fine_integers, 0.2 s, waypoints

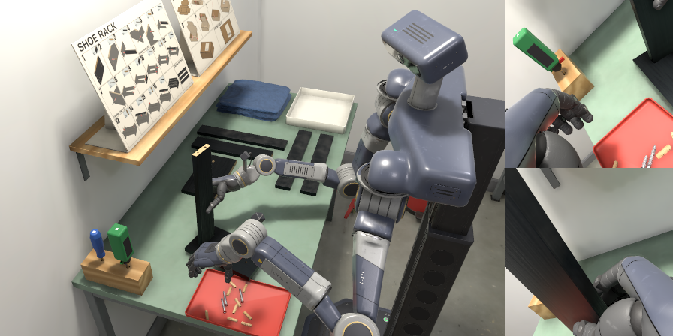R 580 104 152, 12 91 -40, 99 -14 -3, 9, tips 15 31 124, 21 55 125, 2 56 125, -13 55 121, -28 54 109. L 458 324 153, 0 -1 -100, -98 17 0, 67, tips 15 -6 125, 21 -88 125, 4 -88 125, -13 -87 121, -27 -89 109. Base. Camera 130 1003 1093, 24 -75 -62, -95 -31 0
58023,10385,15188,-16398,-13919,-10387,928,1471,3117,12412,2068,5538,12496,164,5552,12468,-1253,5546,12148,-2775,5414,10942,45761,32426,15258,20161,-24020,74,6657,1506,-598,12458,2118,-8759,12544,396,-8752,12515,-1298,-8733,12140,-2728,-8933,10859,0,0,0

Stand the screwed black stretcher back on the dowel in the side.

58792,10020,15412,-15607,-14423,-9888,0,2213,7871,9443,1910,2812,11016,454,4178,11773,-1160,4925,11892,-2597,5173,10862,45739,32413,15264,20160,-24019,76,6693,1540,-584,12448,2061,-8784,12533,384,-8832,12504,-1295,-8752,12140,-2719,-8939,10855,4,-4,1
